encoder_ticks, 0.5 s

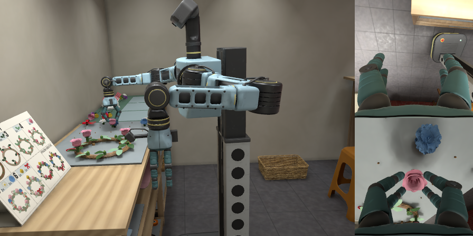R joints 64 63 -63 67 -96 91 -20, 507 -465 85, -4 10 -99, -93 -37 0, 35, tips 18 -25 131, 19 26 131, -19 26 131, -19 -25 131. L joints 96 134 -91 130 -91 96 -94, 203 500 159, 0 0 -100, 0 -100 0, 112, tips 19 66 131, 19 -66 131, -19 -66 131, -19 66 131. Torso joints 681. Base. Camera 181 1267 513, -4 -97 -25, -100 5 -5
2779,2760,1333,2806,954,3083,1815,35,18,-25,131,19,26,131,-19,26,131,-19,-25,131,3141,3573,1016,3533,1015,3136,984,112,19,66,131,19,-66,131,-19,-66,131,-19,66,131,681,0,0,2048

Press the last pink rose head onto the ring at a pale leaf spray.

2864,2761,1300,3050,979,3207,1578,21,18,-23,130,19,23,130,-19,24,131,-19,-22,130,3141,3572,1018,3532,1016,3137,984,112,19,66,131,19,-66,131,-19,-66,131,-19,66,131,680,0,0,2048
